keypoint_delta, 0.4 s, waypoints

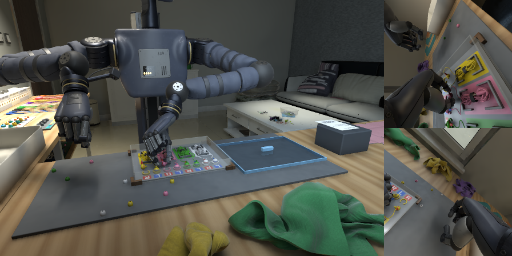R -270 219 551, 0 100 0, 30 0 -96, 11, tips 17 29 106, 17 66 108, 6 43 74, -10 40 66, -21 39 60. L -90 297 617, 27 88 -38, 82 0 58, 7, tips 15 -31 125, 15 -62 126, 7 -44 66, -10 -41 58, -21 -40 53. Base. Camera 324, -1 30 95, 100 2 0

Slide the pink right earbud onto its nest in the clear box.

R500500500499500505502500496t500500500i500500500m500500500r500500500l500500500 L500495500504499502496499497t500502500i500497500m500500502r500500502l500500502 B500500500
